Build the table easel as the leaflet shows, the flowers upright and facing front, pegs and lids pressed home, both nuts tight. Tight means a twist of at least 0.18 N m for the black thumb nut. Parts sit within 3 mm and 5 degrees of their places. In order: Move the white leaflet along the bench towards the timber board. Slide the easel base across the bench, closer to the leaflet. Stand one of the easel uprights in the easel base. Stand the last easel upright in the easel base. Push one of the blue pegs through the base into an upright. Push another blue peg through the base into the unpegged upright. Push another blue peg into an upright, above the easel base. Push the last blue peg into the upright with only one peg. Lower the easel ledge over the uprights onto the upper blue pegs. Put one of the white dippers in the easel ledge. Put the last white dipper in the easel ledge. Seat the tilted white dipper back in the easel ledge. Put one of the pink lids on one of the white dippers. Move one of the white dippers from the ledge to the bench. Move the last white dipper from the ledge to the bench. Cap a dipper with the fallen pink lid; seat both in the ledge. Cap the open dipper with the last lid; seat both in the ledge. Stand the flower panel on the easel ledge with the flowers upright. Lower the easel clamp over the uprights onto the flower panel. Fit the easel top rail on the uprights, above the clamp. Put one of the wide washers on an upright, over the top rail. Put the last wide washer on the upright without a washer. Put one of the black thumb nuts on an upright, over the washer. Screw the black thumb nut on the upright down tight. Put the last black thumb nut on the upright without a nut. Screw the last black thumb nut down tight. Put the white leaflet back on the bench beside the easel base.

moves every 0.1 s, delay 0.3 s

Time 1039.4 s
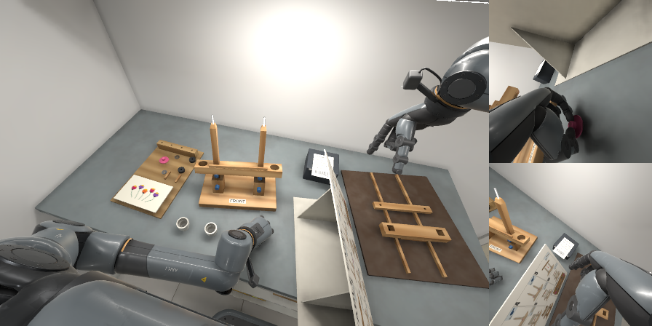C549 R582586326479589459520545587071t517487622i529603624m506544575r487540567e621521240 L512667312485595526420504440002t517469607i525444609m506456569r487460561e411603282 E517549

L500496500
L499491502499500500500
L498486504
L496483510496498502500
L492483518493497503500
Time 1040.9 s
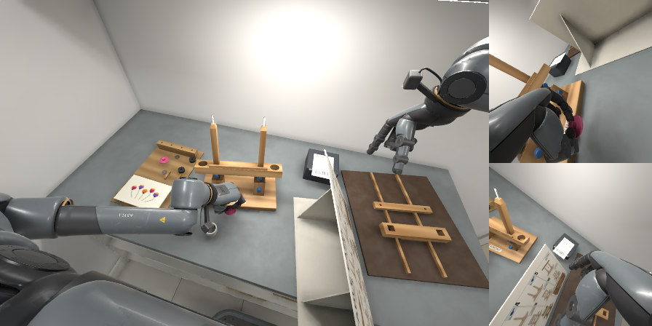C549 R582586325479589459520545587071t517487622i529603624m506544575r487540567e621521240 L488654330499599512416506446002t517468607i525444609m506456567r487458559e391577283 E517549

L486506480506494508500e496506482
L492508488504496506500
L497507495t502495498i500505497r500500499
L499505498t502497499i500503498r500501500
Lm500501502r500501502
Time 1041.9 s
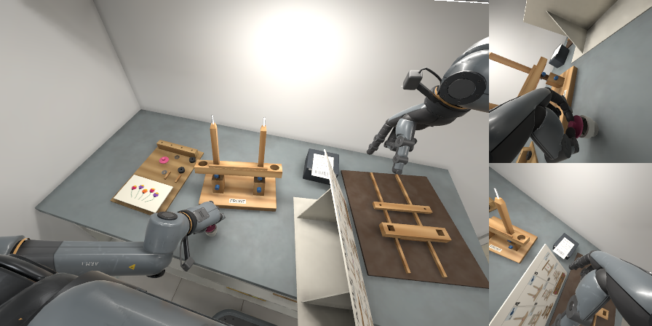C549 R582586326479589459520545587071t517487622i529603624m506544575r487540567e621521240 L474656319486595526421505439002t517468608i525444609m506456566r487458559e383575266 E517549

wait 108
L500501500
L501502500499500500500
L502503500
L502503500499500499500
L501503500
L500503500
L499504499
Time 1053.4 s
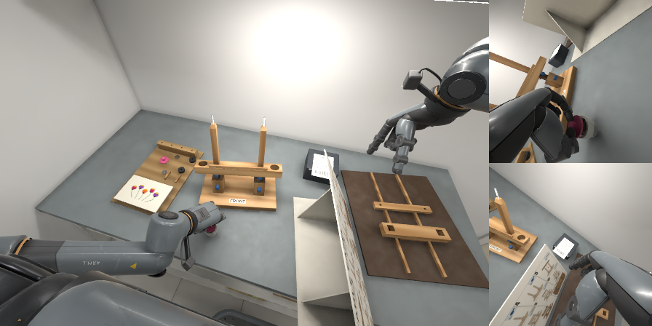C549 R582586326479589459520545587071t517487622i529603624m506544575r487540567e621521240 L474657319486596525421504439002t517468608i525444609m506456567r487459560e384576267 E517549

L499504499
L500503500
L500503500
hold
L500501500t501497500m500500501
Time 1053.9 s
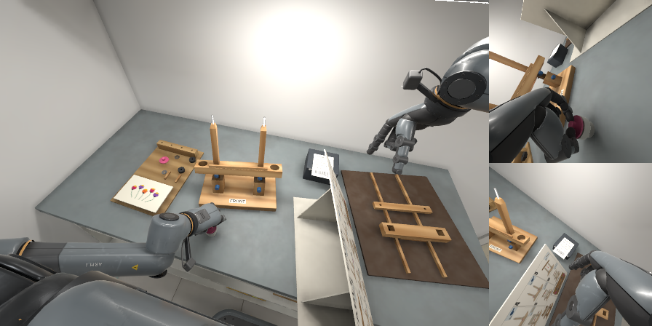C549 R582586326479589459520545587071t517487622i529603624m506544575r487540567e621521240 L474659318486596525421505439002t517468608i525444609m506456567r487459560e384577266 E517549

Lt501496499i500504498
Li500505498m500500499r500499499
Lt501495499m500500498r500499498
Lm500500497
Lt501494498i500506497r500499498
Lm500499498r500499498
Lm500499498
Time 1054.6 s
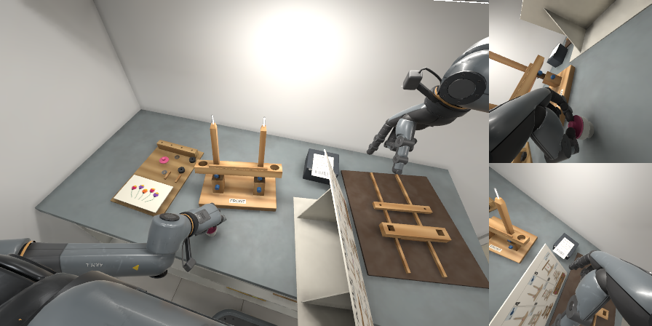C549 R582586326479589459520545587071t517487622i529603624m506544575r487540567e621521240 L475660318487596525421505439002t517469608i525444608m506456567r487458560e384578266 E517549

hold
hold
hold
hold
hold
hold
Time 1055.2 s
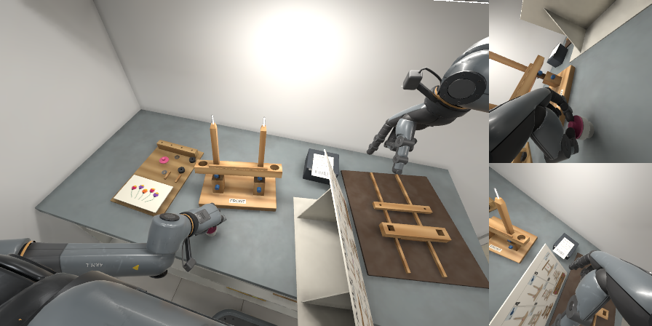C549 R582586326479589459520545587071t517487622i529603624m506544575r487540567e621521240 L475660319487596525421505439002t517469608i525444608m506455563r486457557e384578266 E517549

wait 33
Lt503494498
hold
hold
hold
hold
hold
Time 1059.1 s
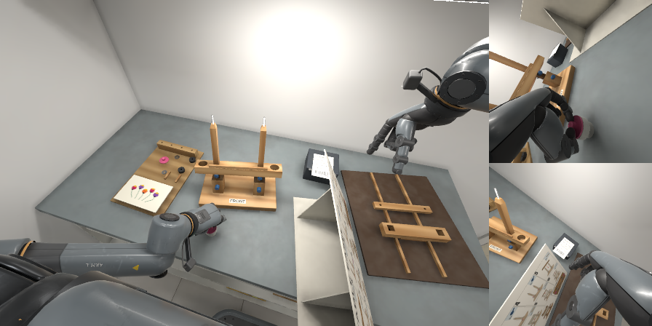C549 R582586326479589459520545587071t517487622i529603624m506544575r487540567e621521240 L475660318487596525421505439002t517469608i525444608m506455563r486457557e384578266 E517549

hold
hold
hold
hold
hold
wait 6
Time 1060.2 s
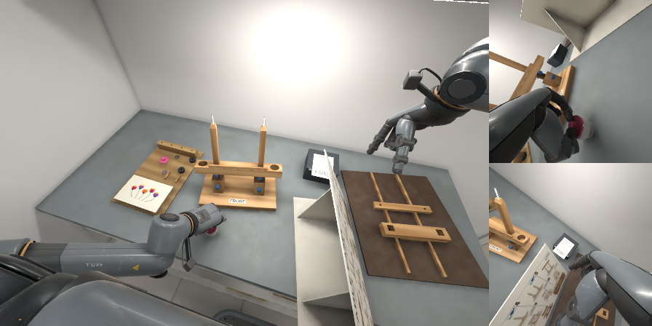C549 R582586326479589459520545587071t517487622i529603624m506544575r487540567e621521240 L475660318487596525421505439002t517469608i525444608m506455563r486457557e384578266 E517549

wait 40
L500502500
L500503500
L500505500
L499506500
L499508500
L499510500
L499510500
L499510499t501493499i500505499
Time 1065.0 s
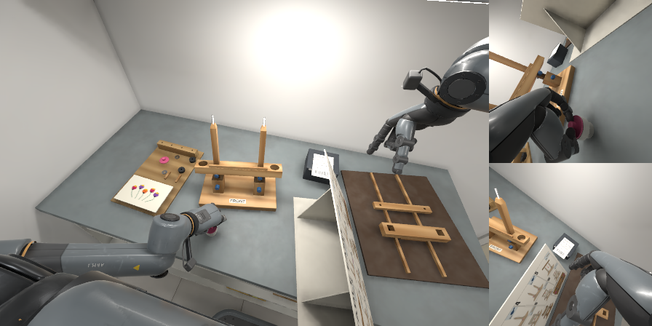C549 R582586326479589459520545587071t517487622i529603624m506544575r487540567e621521240 L475660319487596525421505440002t517469607i525445608m506455563r486457557e384578266 E517549

L499511499
hold
hold
hold
hold
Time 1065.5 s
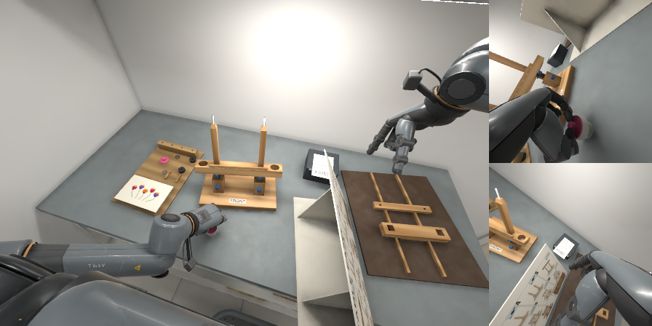C549 R582586326479589459520545587071t517487622i529603624m506544575r487540567e621521240 L475660319487596526421506440003t516469606i525445607m506455563r486457557e385579266 E517549

hold
hold
hold
hold
hold
hold
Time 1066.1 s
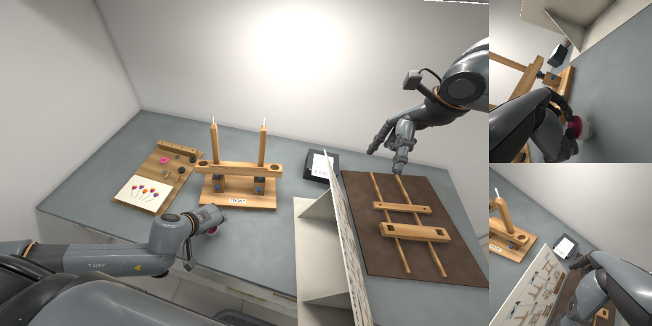C549 R582586326479589459520545587071t517487622i529603624m506544575r487540567e621521240 L475660319487596526421506440003t516469606i525445607m506455563r486457557e384579266 E517549

hold
hold
hold
hold
hold
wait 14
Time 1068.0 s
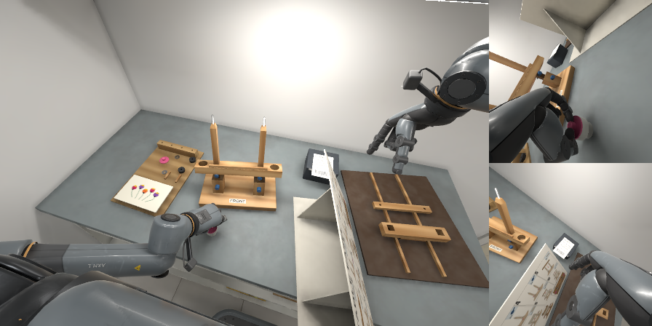C549 R582586326479589459520545587071t517487622i529603624m506544575r487540567e621521240 L475660319487596525420506440003t516469606i525445607m506455563r486457557e384579266 E517549

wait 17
L497511500
L497512499
hold
L496513499
L496514499
L496515498
hold
hold
hold
hold
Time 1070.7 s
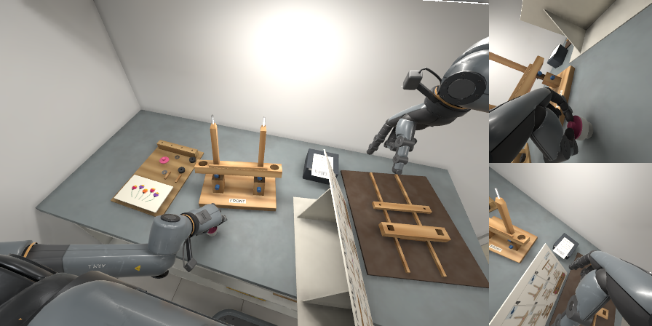C549 R582586326479589459520545587071t517487622i529603624m506544575r487540567e621521241 L475661319488596526420506440003t516469606i525445607m506455563r486457557e384579266 E517549

hold
hold
hold
hold
hold
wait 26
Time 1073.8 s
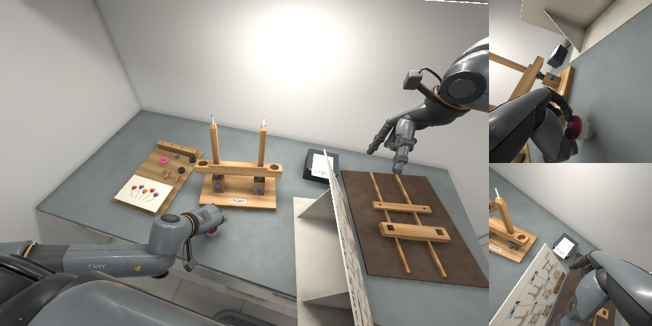C549 R582586326479589459520545587071t517487622i529603624m506544575r487540567e621521241 L475661319488596526420506440002t515469606i525445607m506455563r486457557e384579266 E517549

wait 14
L495515499
hold
L495516499
hold
L494517499
hold
L494517499498499502500
hold
L494518498
hold
hold
hold
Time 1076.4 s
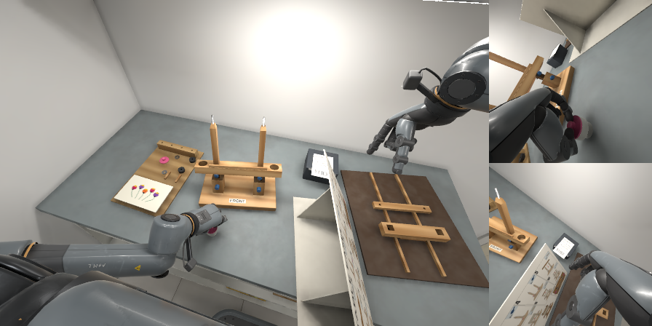C549 R582586326479589459520545587071t517487622i529603624m506544575r487540567e621521241 L475661319488596525420506440002t515469606i525444607m506455563r486457557e384579266 E517549

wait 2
L494516499
L494514499
L495512500
L495509500
L496506500
L496503501
L497501501
L498498501
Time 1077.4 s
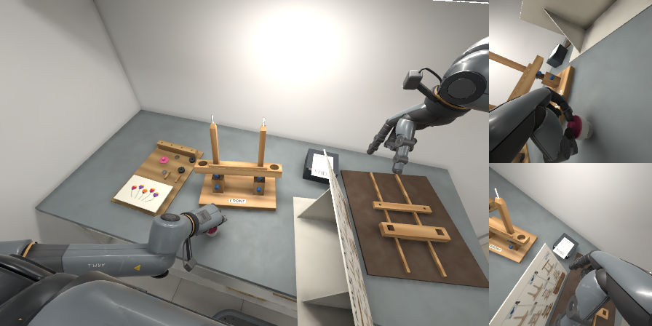C549 R582586326479589459520545587071t517487622i529603624m506544575r487540567e621521240 L475660319487596524421505439002t515468606i525444607m506455563r486457557e384579266 E517549

L499496501
L500494501
L500495500
L500496500t502496498i500504497
Lt501497499i500503498m500501502r500501501
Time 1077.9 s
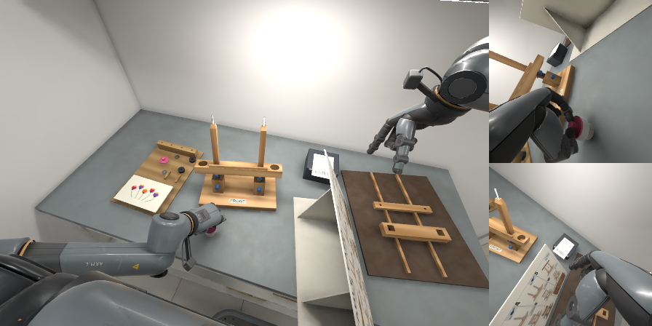C549 R582586325479589459520545587071t517487622i529603624m506544575r487540567e621521240 L475659318486596524421504439002t516468608i525445609m506455563r486457557e384577266 E517549

Lm500501503r500501502
Lm500501503r500501503
Lm500500503
hold
hold
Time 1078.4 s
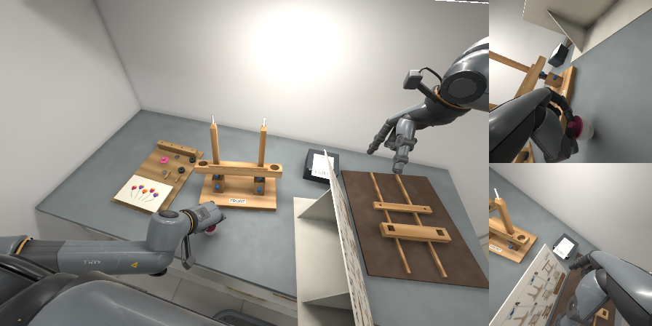C549 R582586326479589459520545587071t517487622i529603624m506544575r487540567e621521240 L475657319486596524421504439002t516468608i525444609m506456565r487458558e384576266 E517549

hold
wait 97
L500498500
L501495500
L506492502499500499500
L512491505498501499500
